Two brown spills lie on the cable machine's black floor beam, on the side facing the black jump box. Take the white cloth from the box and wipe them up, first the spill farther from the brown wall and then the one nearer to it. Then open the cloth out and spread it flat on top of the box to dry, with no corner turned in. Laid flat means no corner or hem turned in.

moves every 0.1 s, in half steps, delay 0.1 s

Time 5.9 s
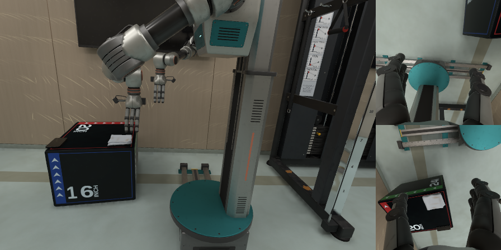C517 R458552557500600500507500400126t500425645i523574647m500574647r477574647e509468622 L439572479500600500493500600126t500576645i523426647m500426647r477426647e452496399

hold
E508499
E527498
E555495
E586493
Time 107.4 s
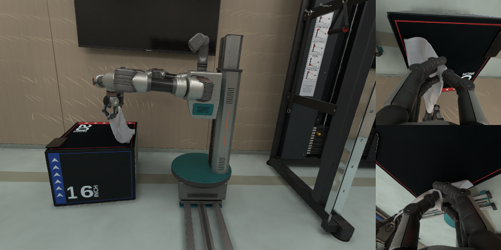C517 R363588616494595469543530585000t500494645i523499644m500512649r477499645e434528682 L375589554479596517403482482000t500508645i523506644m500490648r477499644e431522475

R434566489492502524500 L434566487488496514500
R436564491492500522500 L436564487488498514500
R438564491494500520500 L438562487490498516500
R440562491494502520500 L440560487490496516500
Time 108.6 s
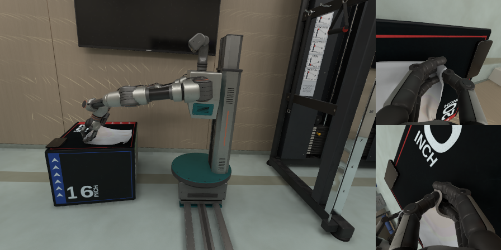C517 R327624609464583457530554579000t500494645i523499644m500512649r477499644e427558653 L339625547455589493412455483000t500508645i523506644m500490648r477499644e428545506

L494506498
hold
R500500502500500502500 L498498498500500502500
hold
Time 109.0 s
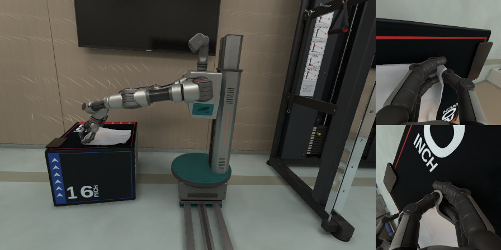C517 R326626609462582458529554579000t500494645i523499644m500512649r477499644e427559651 L338627547454589491413454484000t500508645i523506644m500490648r477499644e428546507

hold
hold
hold
R498498502t500510495m500487495 L496498496t500490495i500499500m500509496
R496494504t500499498i500510502m500497497r500509502 L494496496t500500498i500488502m500500498r500492502
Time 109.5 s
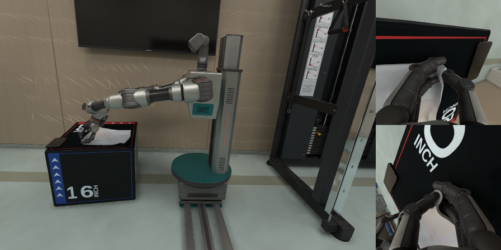C517 R325626609462582457529554579000t500494645i523499644m500512649r477499644e427559651 L338627547454588491413453484000t500508645i523506644m500490648r477499644e428546507

R494492504t500481500i500525503m500512498r500521503 L492494498t500517500i500477503m500485499r500482502
R494492506t500473500i500530502m500517498r500534502 L492494498t500525500i500466503m500481499r500469502
R494492504t500472500i500523501m500518499r500528501 L492494498t500528500i500473501m500481499r500473500
R496492502i500518500m500516500 L492494500t500519500i500482500m500485500r500481500
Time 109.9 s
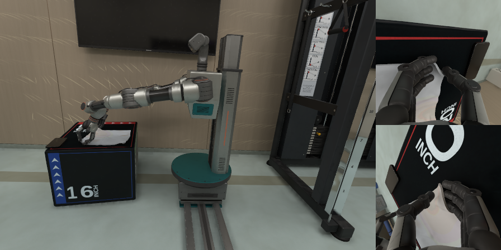C517 R324624610462582458529554579033t500474645i523524647m500525647r477526647e426558650 L336625546454588491413453484033t500526645i523478647m500475646r477475647e428546508

R496492502r500508500 L492494500i500488500m500488500r500489500
R494494504m500506500 L494494498t500504500i500493500m500490500r500493500
R494494508t500498500r500502500 L494490496m500492500r500494500
R494492514 L494484494
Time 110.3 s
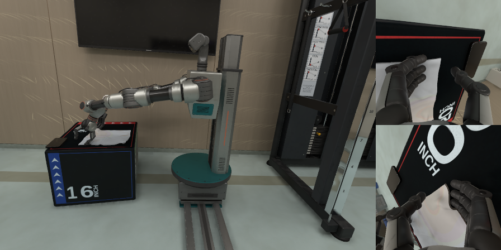C517 R323623611462582458529554579053t500464645i523534647m500534647r477534647e426557648 L334624546454588491413453484054t500536645i523467647m500464646r477465646e428546509

R494490520 L496474494m500499501r500500501
R494488526 L500468492m500503501
R498486534 L508464490m500504500r500503500
R502482540 L514458484502500496500
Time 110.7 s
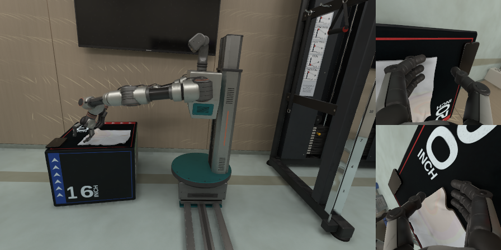C517 R322620617462582458529554579053t500464645i523534647m500535647r477534647e425556649 L335617544454588491413453484054t500536645i523466647m500464647r477464647e427541504

R512472542 L526456476506502494500
R520462542 L540456468508502492500
R528452544500500500500 L552454461508502488500
R536446546 L560456455510504486500
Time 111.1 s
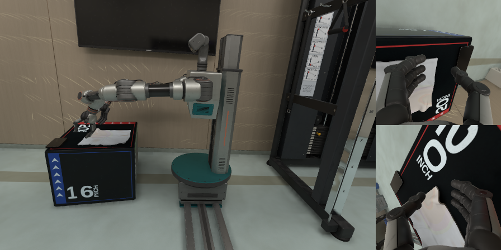C517 R326612627461582458529554579053t500464645i523534647m500535647r477534647e429551666 L343607537458591496411458482053t500536645i523466647m500465647r477466646e428532487

R539444548 L565456453512504486500
R539442548 L567456453512502484500
R539442548 L567454453512504484500e529468418
R537442548 L567456451512504484500
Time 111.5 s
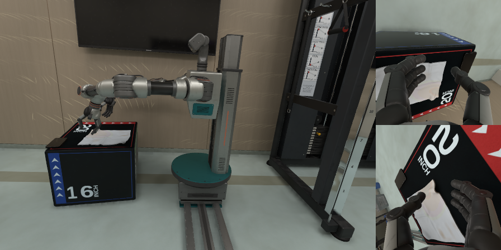C517 R334599638461582458529554579053t500464645i523534647m500535647r477534647e437543684 L358597527467594505407469482053t500536645i523466647m500465647r477466646e434524466

R537442548e533462554 L567456451512504484500
R536448544 L562460455510504486500
R522466528 L538476472506502490500
L512492492
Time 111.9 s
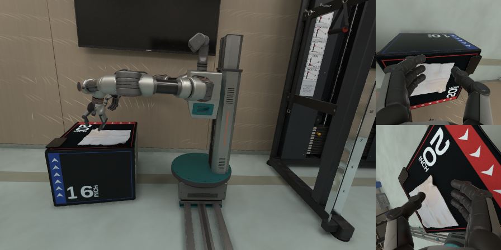C517 R341588647461582458529554579053t500464645i523534647m500535647r477534647e444536694 L371589518475596513404478482053t500536645i523466647m500465647r477466646e442521451

hold
hold
hold
hold
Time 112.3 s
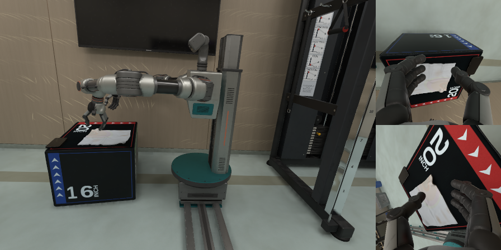C517 R341589647462582458529554579053t500464645i523534647m500535647r477534647e443536694 L371589518476596513404479482053t500536645i523466647m500465647r477466646e442521452

L528524526508484500500t500506500i500494500m500495500r500495500
L555546553516466502500t500507500i500493500m500494500r500493500
L563552561518460502500r500494500
L563552561520462500500
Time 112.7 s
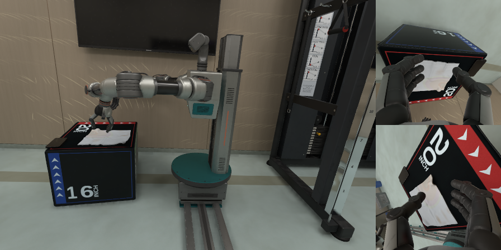C517 R341589647462582458529554579053t500464645i523534647m500535647r477534647e443537694 L380597528472595517410481460063t500541645i523460647m500461647r477460646e442523451

L563552561520462500500
L563550561520462500500
L561550561522462498500
L563552561522462498500
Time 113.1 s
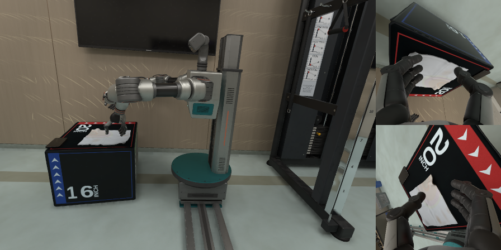C517 R341589647462582458529554579053t500464645i523534647m500535647r477534647e443537694 L394609541466591522426489434065t500543645i523459647m500460646r477459646e440529454

L563550561522464498500e486540528
L557546557522466498500e488544528
L536528534514478498500
L512508510
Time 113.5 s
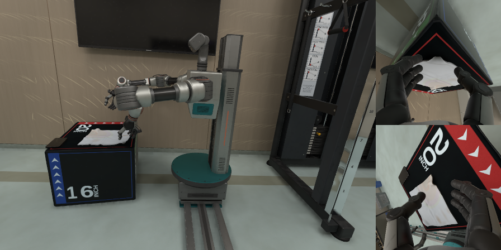C517 R341589647462582458529554579053t500464645i523534647m500535647r477534647e443537694 L405618553461588526444500417065t500543645i523459647m500460646r477459646e437538460

L502500502
hold
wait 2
R488522464498522494500
R477544428496546490500
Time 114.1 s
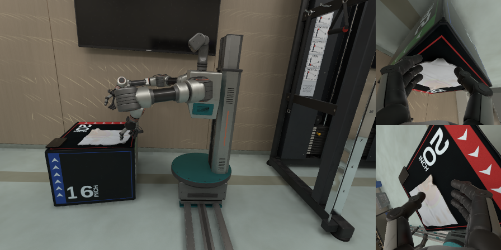C517 R341589646461582459532554578053t500464645i523534647m500535647r477535647e442537693 L406618553461588526444500417065t500543645i523459647m500460646r477459646e437538460

R471550414496552490500
R473548414496552490500
R473548416494554492500 L500500500
R473550416494554496500
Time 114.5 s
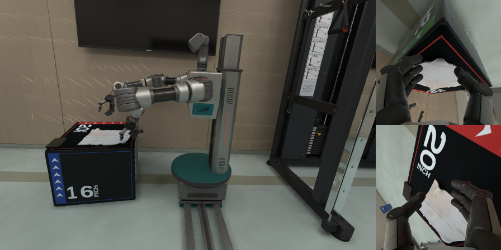C517 R335601627455585472563553557053t500464645i523534647m500535647r477535647e432536679 L406618553461588526444500417065t500543645i523459647m500460646r477459646e437538460

R473550416492552498500
R473548420492550498500
R479546436494542500500
R484544454496530502500
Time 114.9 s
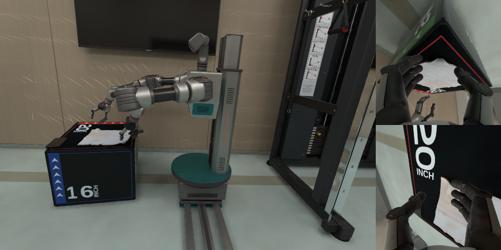C517 R329612610449585486581553525053t500464645i523534647m500535647r477535647e424538660 L406618553461588526444500417065t500543645i523459647m500460646r477459646e437538460

R492542476498516502500
R498540494
R496532504
R492526508500500500500
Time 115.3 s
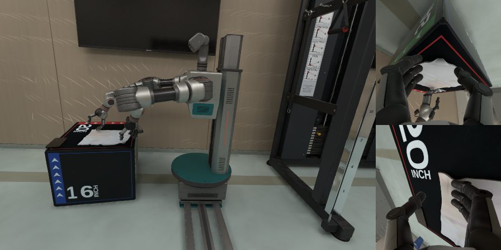C517 R327621606446584490582554516053t500464645i523534647m500535647r477535647e423543653 L406618553461588526444500417065t500543645i523459647m500460646r477459646e437538460

R486514512
R482504518
R480500522
R478500520
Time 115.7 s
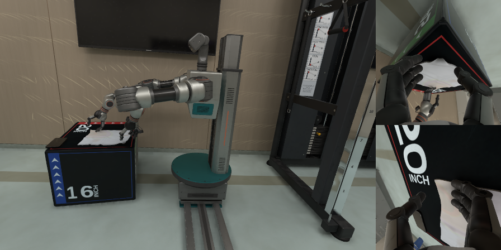C517 R324623609447584490582554516053t500464645i523534647m500535647r477535647e423546651 L406618553461588526444500417065t500543645i523459647m500460646r477459646e437538460

R478502520
R478500520
R486500512
R496500504
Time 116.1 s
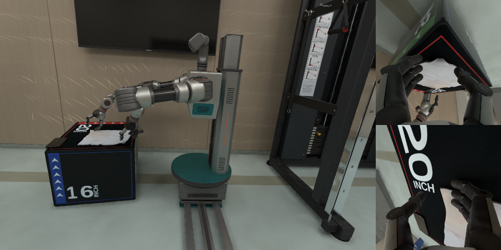C517 R319623613447584490583554516053t500464645i523534647m500535647r477535647e423549648 L406618553461588526444500417065t500543645i523459647m500460646r477459646e437538460

hold
hold
R500504498
R500506494
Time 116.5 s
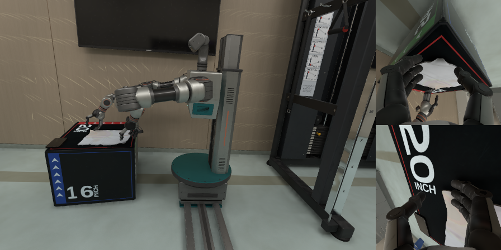C517 R319623613446584490582554516053t500464645i523534647m500535647r477535647e423549648 L406618553461588526444500417065t500543645i523459647m500460646r477459646e437538460

hold
R500504498
hold
Rr500501500
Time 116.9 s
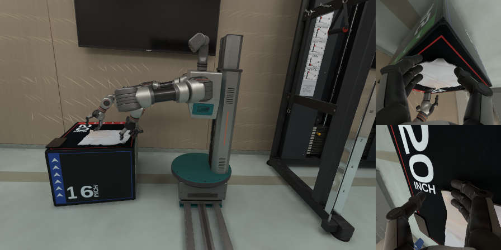C517 R319624612447584490582554516053t500464645i523534647m500534647r477534647e423550647 L406618553461588526444500417065t500543645i523459647m500460646r477459646e437538460

hold
R500504500m500500499
R500506500
hold
Rr500502500
Rr500503500
hold
R498504500m500502501
R494504508500500504500r500504501
R488504516498500506500
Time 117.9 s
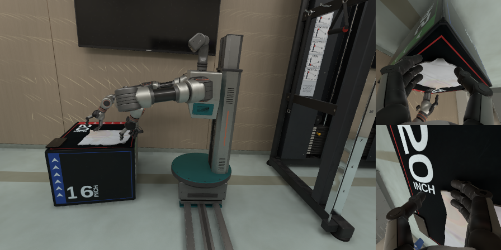C517 R319624613446584490582555516053t500464645i523534647m500534646r477534646e424550647 L406618553461588527444500417065t500543645i523459647m500460646r477459646e437538460

R484504522498500506500
R482504524500500508500
R484504524500500508500r500503501
R484504524500500508500m500499500
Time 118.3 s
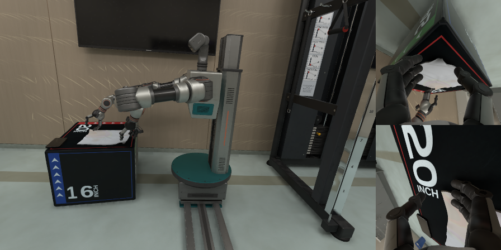C517 R315624616443581488580558515054t500464645i523534647m500535647r477534646e424552648 L406618553461588527444500417065t500543645i523459647m500460646r477459646e437538460

R484504524500500508500
R484502522500500508500r500504502
R488504516
hold
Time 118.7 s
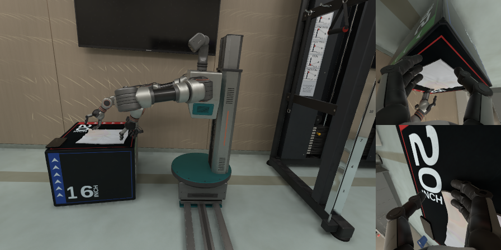C517 R312624620439578487577562515053t500464645i523534647m500534647r477534647e425554647 L406618553461588527444500417065t500543645i523459647m500460646r477459646e437538460

hold
R500484504t500498500i500503500m500503500r500507501 L490484486494508500500t500503500i500497500m500497500r500497500
R504462506t500492500i500508500m500508500r500513500 L478468472490516498500t500508500i500492500m500491500r500491500
R510448512500500500500t500487500i500514500m500514500r500517499 L476462468490518498500t500513500i500487500m500487500r500487500
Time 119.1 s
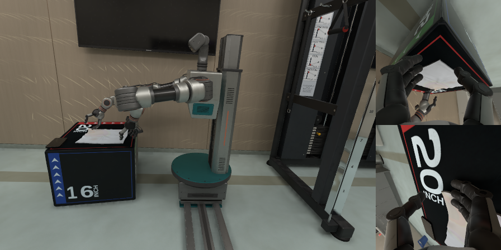C517 R312621621439578488577562515054t500463645i523535647m500535647r477538648e425551652 L404615551462589526440498420067t500543645i523458647m500458647r477458646e438535458

R518446520498498496500t500482500i500517500m500517500r500515499 L476464468488518498500m500489500r500489500
R526444530496496490500m500514500r500510499 L476464468488518498500
R534444540496496486500 L476462468490518498500
R540442546494496486500 L476462468490518498500
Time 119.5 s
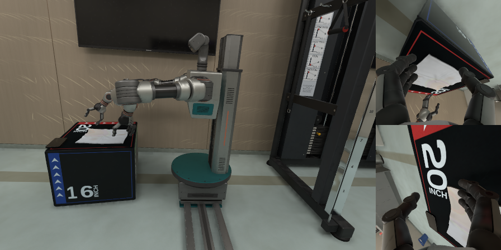C517 R317609627443581486579559515087t500447645i523552647m500552647r477553647e427542665 L399607543467592523430493429090t500555645i523447647m500447647r477447647e440528453

R541444550494494484500 L474464468490518498500e508470488
R543444552494494482500i500501500 L476464468490518498500
R545442552492494482500 L476462468490518498500
R545442554492494482500 L476464468490518498500
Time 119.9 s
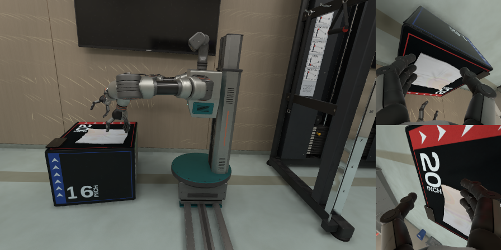C517 R327597638453586481585550515092t500445645i523553647m500554647r477554647e432534679 L394598536472594520420489441091t500555645i523446647m500446647r477446646e442522450

R543442554492494482500 L476464468490518498500
R543444552492492484500 L476464468490518498500
R539448550494494484500 L476466470492516498500
R524466530496496490500 L486478482496510498500
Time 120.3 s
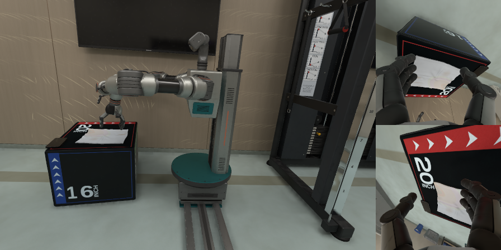C517 R337584650464590474590540517092t500445645i523554647m500554647r477555647e438529688 L389590529477596517412487454091t500555645i523446647m500446647r477446646e444519448

R508488508
hold
R500500500
hold
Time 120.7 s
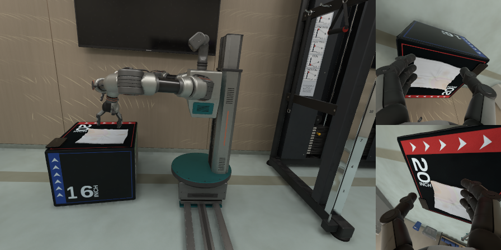C517 R339582652468591473591538518092t500445645i523554647m500554647r477555647e438528689 L388589527478596517411487457091t500555645i523446647m500446647r477446646e444519448

hold
hold
hold
hold
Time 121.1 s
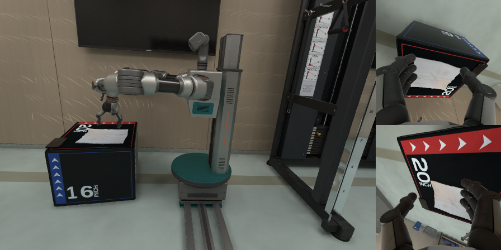C517 R339582652468591473591538518092t500445645i523554647m500554647r477555647e438528689 L388589527478596517411487457091t500555645i523446647m500446647r477446646e444519448

hold
hold
hold
hold
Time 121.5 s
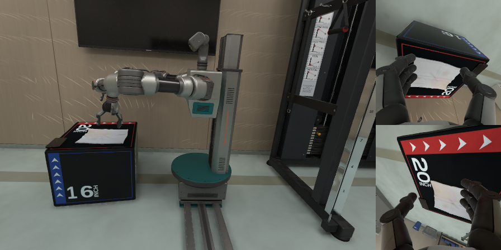C517 R339582652468591473591538518092t500445645i523554647m500554647r477555647e438528689 L388589527478596517411487457091t500555645i523446647m500446647r477446646e444519448

done
